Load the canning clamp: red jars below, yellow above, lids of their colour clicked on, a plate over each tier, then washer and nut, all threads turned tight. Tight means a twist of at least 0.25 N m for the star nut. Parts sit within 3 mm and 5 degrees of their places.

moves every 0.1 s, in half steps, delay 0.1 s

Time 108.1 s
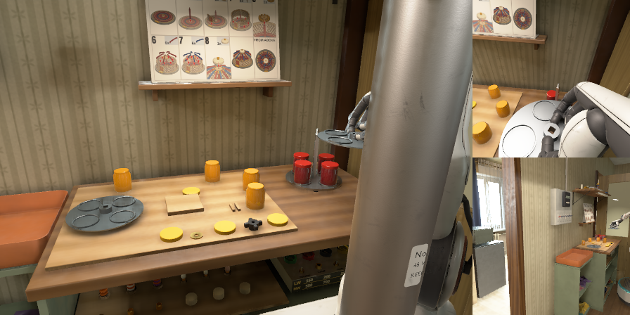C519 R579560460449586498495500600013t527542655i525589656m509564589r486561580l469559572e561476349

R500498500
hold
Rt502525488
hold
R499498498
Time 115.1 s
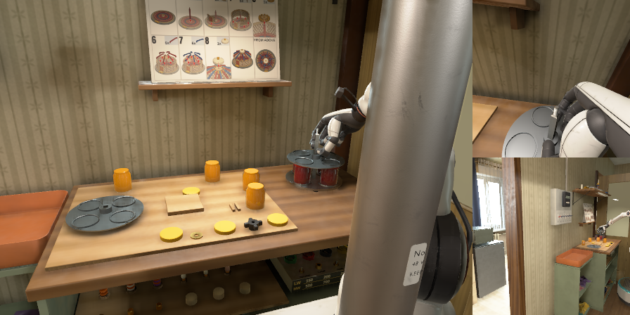C519 R568584513453588499493498600023t523535654i524598656m509562606r486557594l469555585e572492390

R486412483499498490500
R482424479501498486500
R474454470501500480500
R466480461500500473500
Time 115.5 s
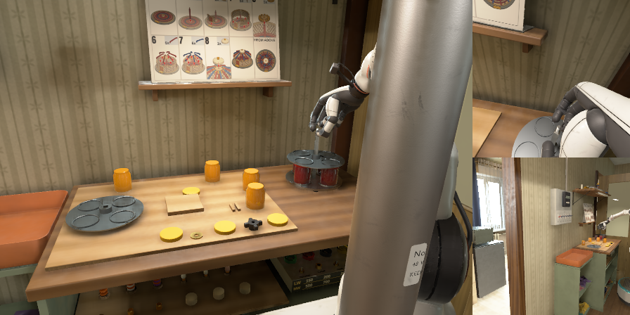C519 R565569510461592499493498600024t523535655i524598656m509562606r486557594l469555585e568488383

R458510452499500469500
R455532449499498466500
R458550452501498467500
R462556456502500469500
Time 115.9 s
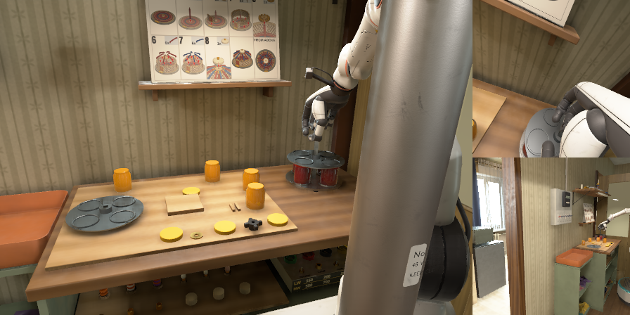C519 R557575499486599499492499600024t523535655i524598656m509562606r486557594l470555585e559480369

R470548465500500476500
R479532479500498484500
R489516488
hold
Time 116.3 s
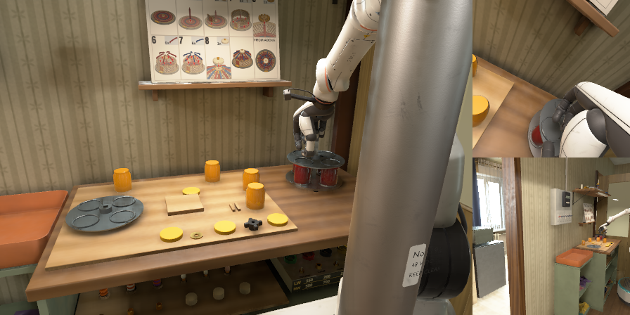C519 R553583493499600500492500600024t523535655i524598656m509562606r486557594l470555585e556479366

R502498499500500500500
hold
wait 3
R500500497
R503502497
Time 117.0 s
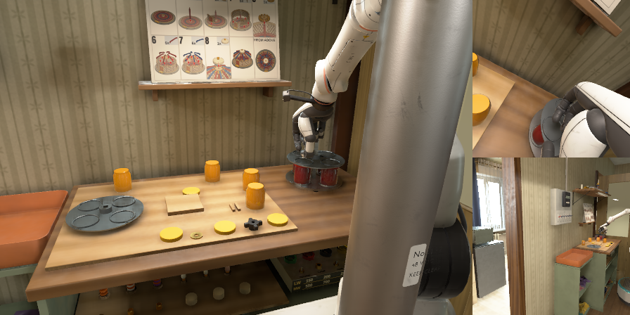C519 R553583493499600500492500600024t523535655i524598656m509562606r486557594l470555585e556479366

hold
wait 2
Rt501499502i500502503
Rt501492511i498512513
Rt500475521i497530521
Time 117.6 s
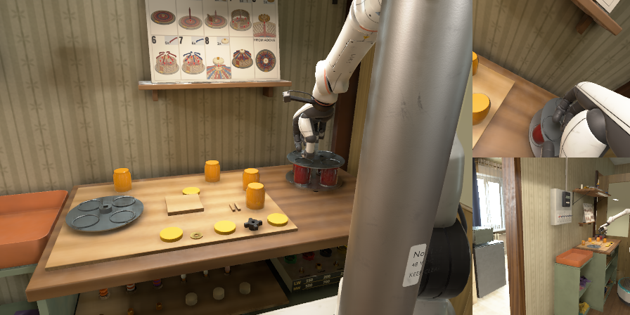C519 R553584493499600500492500600026t524534656i523600659m509562606r486557594l470555585e556479366

Rt501461518i498541515
Rt499462508i501532505
Rt498477501i501514500
Ri501506499
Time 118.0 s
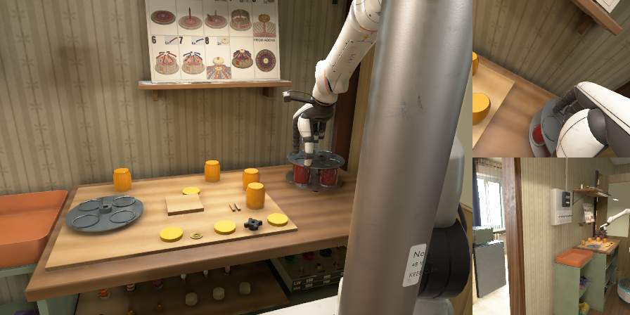C519 R553584493499600500492500600091t524491677i521645677m509562606r486557594l470555585e556479366

Rt499496499
hold
hold
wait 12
R504494483500494500500t500506502i500498501
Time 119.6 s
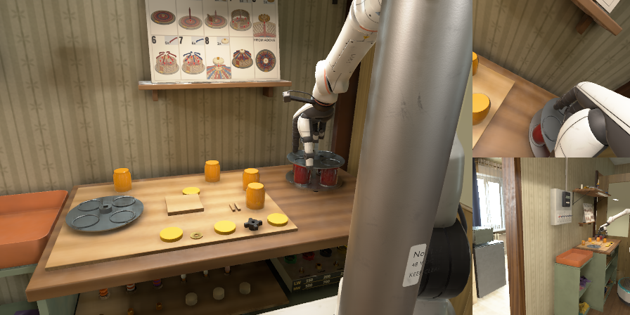C519 R553584493499600500492500600099t522485675i522648677m509562606r486557594l470555585e556479366

R507490465500488500500t500512501i500492501
R510490444500480500500t499515501i499489501
R509494428500472500500t499511500i499489501
R507498420500468500500t500510499i500488500
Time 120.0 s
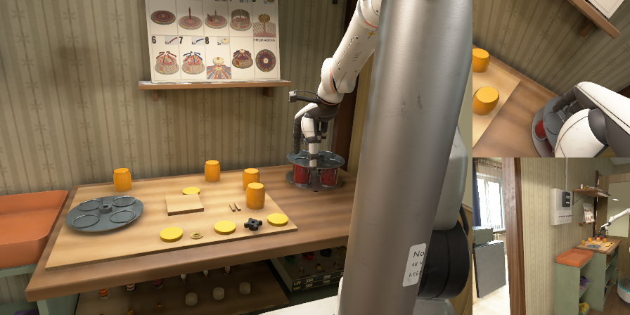C519 R554582485500600500481500598080t521499677i521637678m509562606r486557594l470555585e557477357

R501500416498466501500t500511500i500488500
R494502420497466500500t500512500i500489500
R487502424497466500500t500512500i500489500
R477504425496464501500t500510500i500488500
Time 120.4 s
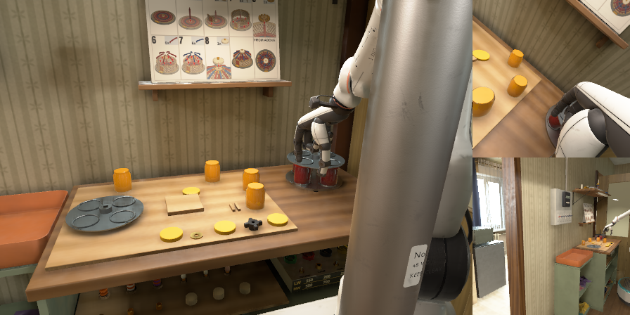C519 R554583468500600501457499590059t521512677i521622678m509562606r486557594l470555585e556476345

R468506430496464501500t500509500i500489500
R463506437497466500500t500509500i500488500
R456506437497464500500t500509500i500488500
R446506441497464503500t500509500i500487500
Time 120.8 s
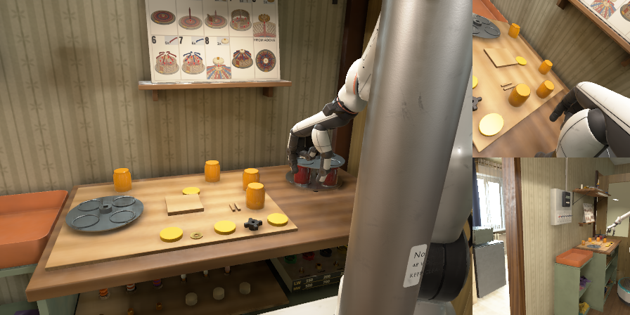C519 R546584453501600502435499576039t521524677i521607678m509562606r486557594l470555585e554476338

R439506445497466503500t500510500i500494500
R435510450496468501500t500504500i500499500
R440518459496472501500t501509498i501488497m500500498r500500498l501500498
R454536471497478503500t500501500i500497500m499500500r499500500l501500500
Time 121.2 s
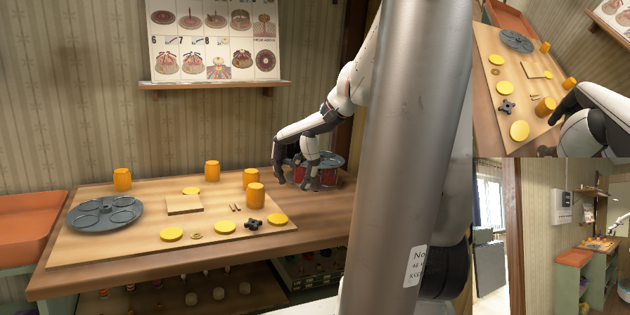C519 R534586442501600501418500557025t521534677i522599678m509562606r486557594l470555585e555476335

R471552482498486501500t500505499i500495499m500500499r499500500l500500499
R485552492498494501500t501518496i502485496m500500497r500501497l500501497
R495540497t500501500i499500500m500500501r500500501l500500501
R499520498t500495502i499507502r500500501l501500501
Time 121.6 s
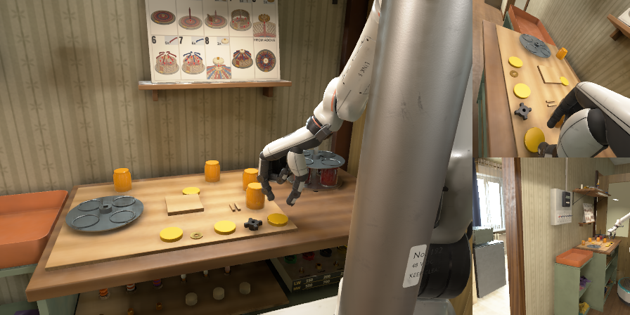C519 R528595438500600500413500550012t522542675i523589676m509562604r486557593l469556583e555476339

hold
hold
hold
R502500499t500499500
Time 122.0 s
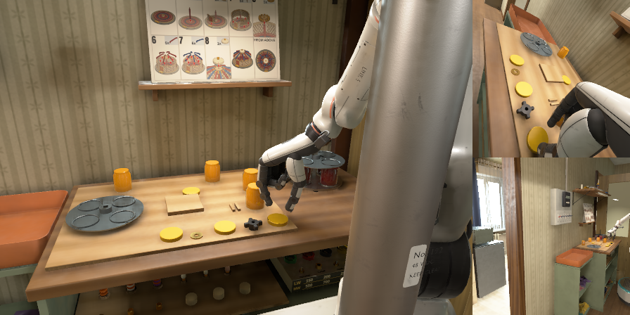C519 R528597438500600500413500550020t522538677i522595678m509562606r486557594l470556584e555476341

hold
R502508499
R501526502
R501536502498498501500
R501532502
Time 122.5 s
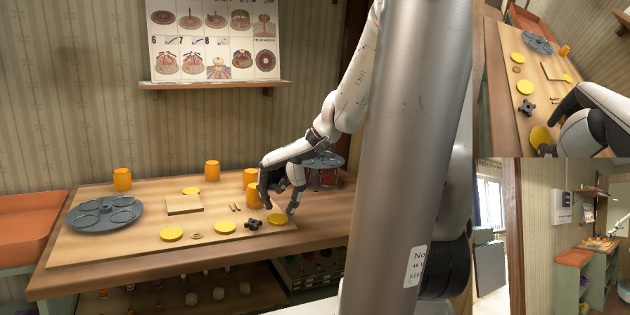C519 R528602438500600499413500549020t522537677i522595678m509562606r486557594l470556584e555476345

R502520499
R502508499
R502502499
Ri499501500
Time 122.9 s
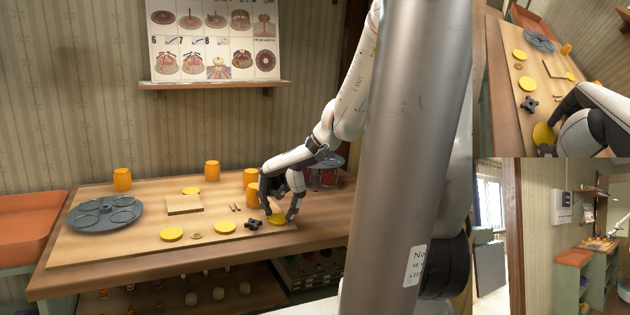C519 R528604439499600500413499549020t522537677i522595678m509562606r486557594l470556584e555476347

hold
Rt500506500i500496500
hold
Rt500506500i500495500
Rt500506500i500494500
Rt500506500i500494500
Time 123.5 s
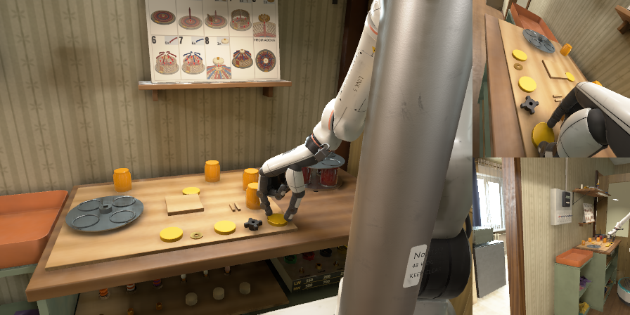C519 R528604439499600500413499549016t522541677i522594678m509562606r486557594l470556584e555476347

Rt500506499i501493499
Rt500503499i500496499
Rt500510497i501489497m500500498r500500499l500500499
Rt501517495i502482495m500499495r500500496l500500496
Rt502522493i504477493l501500496
Rm500500495r500500496l501501496
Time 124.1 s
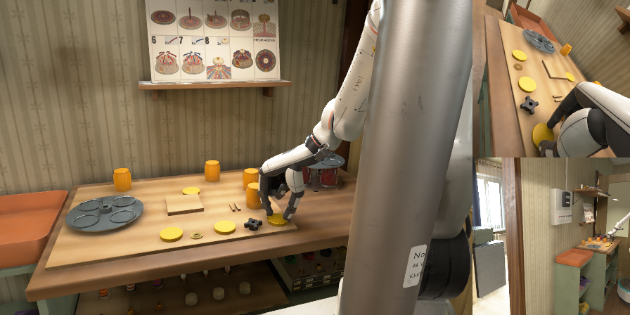C519 R528604439499600500413499549012t521543677i521592679m509561603r486557591l470556582e555476347

Rm500500495r500500496l501501496
Ri503477493r500501496
Rm500500496r500501496l500501497
Rm500500496r500501496l500501497
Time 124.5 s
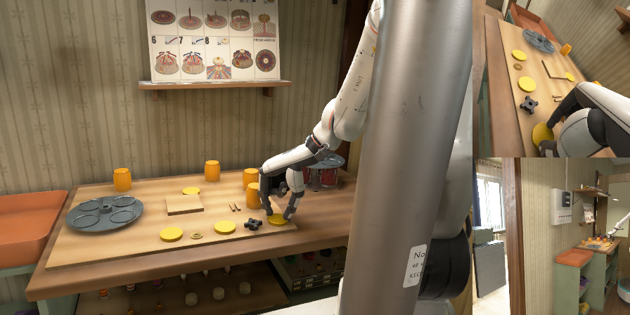C519 R528604439499600500413499549012t521543677i522592679m509561597r486557586l470557577e555476347

R502502499
R502500499m500500496r500501496l500501497
R502496499
R501484502500502500500m500501497r499502498l500501498
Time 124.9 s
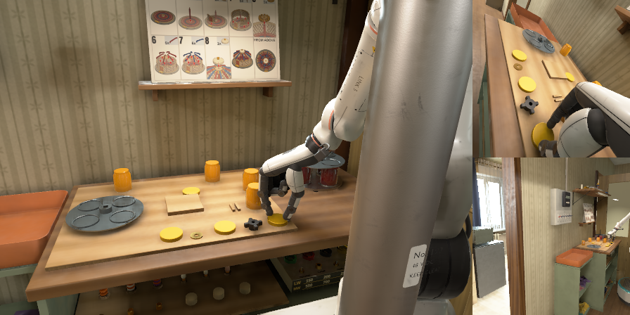C519 R528604439499600500413499549012t521543677i522592679m509561593r486558582l469558574e555476347

R501468504t501516496i502483495m500502498r499502499l500501499
R500446516500504500500t501511497i502488497m500502498r499502499
R501422531500508500500r500502499
R499418551500514500500i502488497
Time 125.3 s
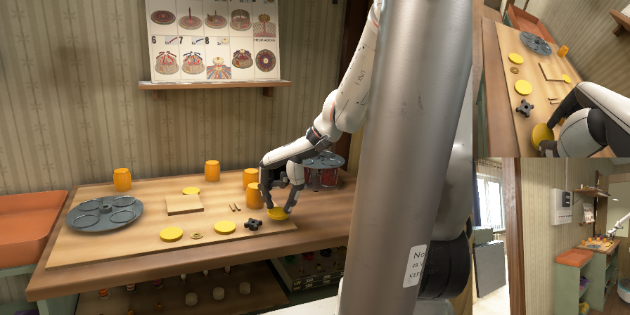C519 R528596441499600500414499552014t521543677i522592679m509564589r486560580l469560572e555476341

R501428571500520500500t501513497i501487497
R501450589499524498500t501515496i501485496
R502468602500526500500i502484495
R501482605500526500500t501516496i502483495
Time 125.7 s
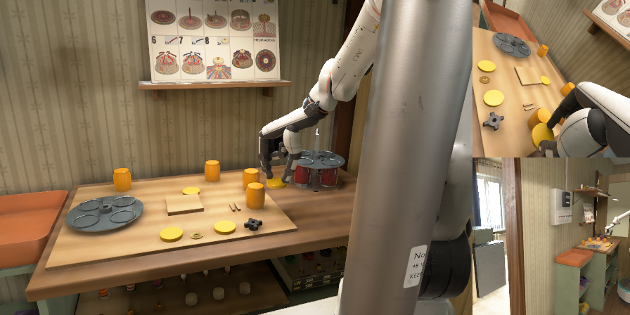C519 R528582455499600499422500562014t521543677i521592679m509564589r486561579l469560572e555476345

R500486601503526500500t501518495i503481495
R500488585504524499500t501521494i503480494
R501490562504518499500t502523493i504478493
R501494534504510502500
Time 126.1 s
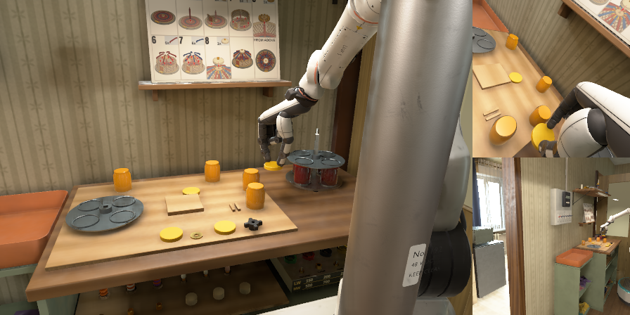C519 R528579477499600498435501576014t521543677i521591679m509564589r486561579l469560572e555478360

R501496513
hold
Rt502517495i502483495
R500500497502500499500t501512497i501488497
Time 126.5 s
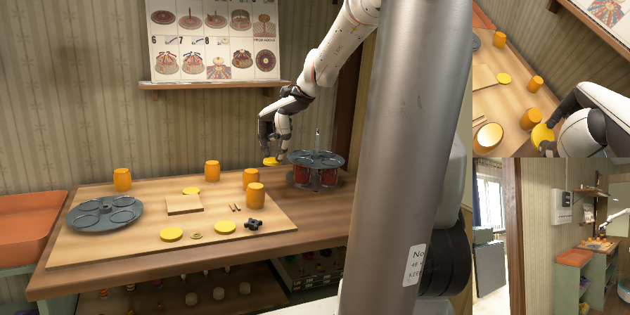C519 R528578481498600499439500579014t521543677i522591679m509564589r486561579l469560572e555478362

hold
R502498499
R494500502
R477506510
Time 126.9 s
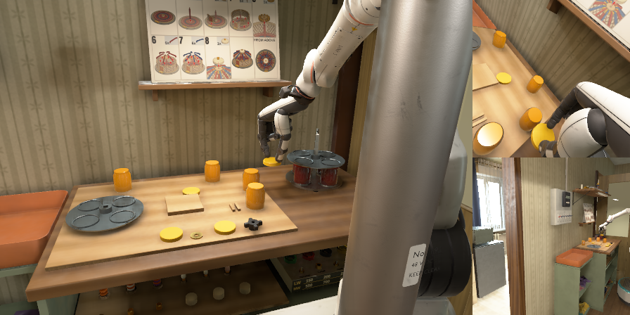C519 R528578482499600500439500579014t521543677i521591679m509564589r486561579l469560572e555478362

R456514520
R439520527
R441524527502500499500t502513497i502487497
R453528519t502515496i502485496
